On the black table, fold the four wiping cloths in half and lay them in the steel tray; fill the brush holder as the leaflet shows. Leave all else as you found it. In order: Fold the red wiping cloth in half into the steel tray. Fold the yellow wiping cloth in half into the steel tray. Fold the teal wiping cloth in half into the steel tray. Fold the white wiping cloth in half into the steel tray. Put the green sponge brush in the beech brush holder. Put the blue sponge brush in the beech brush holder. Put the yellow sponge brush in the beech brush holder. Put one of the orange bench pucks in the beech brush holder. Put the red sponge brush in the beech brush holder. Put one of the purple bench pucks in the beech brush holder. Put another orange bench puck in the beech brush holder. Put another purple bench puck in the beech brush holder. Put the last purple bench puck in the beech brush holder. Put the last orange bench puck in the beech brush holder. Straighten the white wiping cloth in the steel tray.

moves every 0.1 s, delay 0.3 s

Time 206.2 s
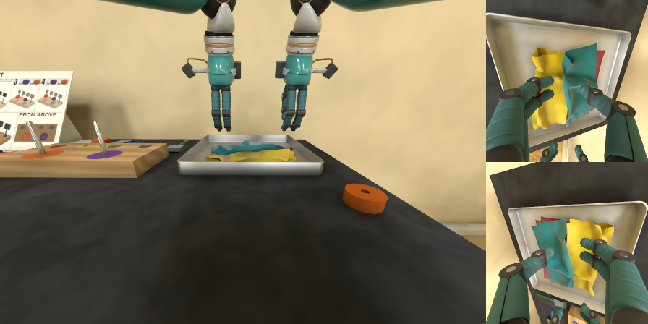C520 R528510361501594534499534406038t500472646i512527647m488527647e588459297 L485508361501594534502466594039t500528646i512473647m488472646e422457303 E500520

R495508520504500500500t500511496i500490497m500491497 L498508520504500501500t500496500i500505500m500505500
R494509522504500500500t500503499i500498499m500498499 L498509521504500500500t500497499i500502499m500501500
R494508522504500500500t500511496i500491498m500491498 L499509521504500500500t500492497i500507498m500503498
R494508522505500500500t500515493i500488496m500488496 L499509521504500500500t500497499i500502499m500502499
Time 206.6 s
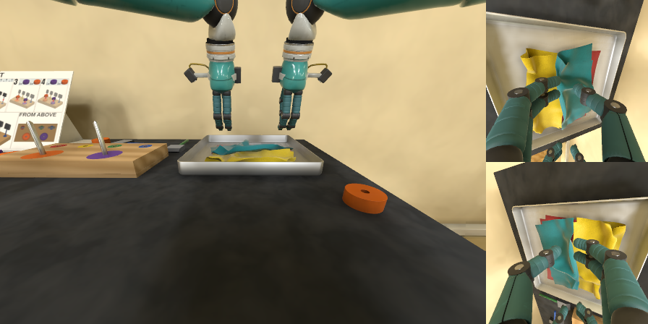C520 R527512366501593537499537407019t500482645i512518646m488518646e585460298 L485510366500593537502463593018t500518646i512482647m488483646e424458303 E500520

R495509522505500500500t500496502i500501502m500501502e487503504 L499509521505500500500t500494498i500504499m500505499
R495509521504500500500i500504502 L499509521505500500500t500493497i500506498m500507498
R494508521504500500500i500507503m500507503 L498509521504500500500t500502501i500499501m500498501
R494510520505500500500t500495502 L499510520504500499500t500506503m500497502
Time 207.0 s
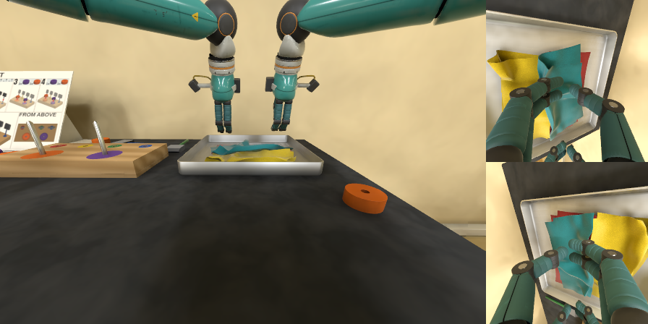C520 R525515376501590543499543410000t500496640i512508643m488508643e579463300 L484514376500590543502457590009t500513644i512487646m488486645e427461304 E500520

R496512519505500500500 L499512518504500500500t500507503m500496502
R497515515504500500500 L500515514504500500500
R498517512503500500500 L500516511504500500500
R498516508503500500500 L500515507503500500500
